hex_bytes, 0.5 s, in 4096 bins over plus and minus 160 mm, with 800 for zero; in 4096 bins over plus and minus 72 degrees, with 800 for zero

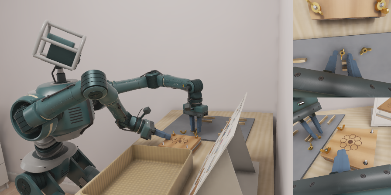R 55 445 1133, 89 46 0, 0 0 -100, 0. L 194 456 1231, -2 100 1, -70 -2 71, 25. Base. Camera 493, -2 22 97, 100 9 0

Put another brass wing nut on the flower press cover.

800800800800800800FFF8067F589C800800800CDA800800800
